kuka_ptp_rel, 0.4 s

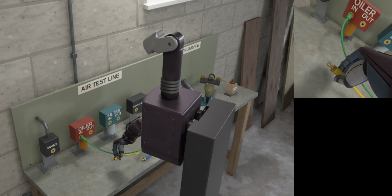R joints 40 56 -89 125 8 -70 107, 361 -154 95, -5 20 -98, 95 -28 -10, 11, tips 13 26 105, 17 50 106, 4 49 106, -11 45 103, -23 45 92. Torso joints 809. Base. Camera -324 861 1096, 41 -77 -48, -87 -48 3

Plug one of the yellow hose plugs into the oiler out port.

PTP_REL {A1 11.62, A2 1.42, A3 5.29, A4 -1.74, A5 28.42, A6 -4.72, A7 9.80}
GRIP(0.0)
SET_thumb({thumb_x 0.0, thumb_y 4.9, thumb_z -1.8})
SET_index({index_x 0.4, index_y -3.9, index_z -1.0})
SET_middle({middle_x -0.2, middle_y -2.0, middle_z -1.1})
SET_ring({ring_x -0.2, ring_y -2.4, ring_z -0.5})
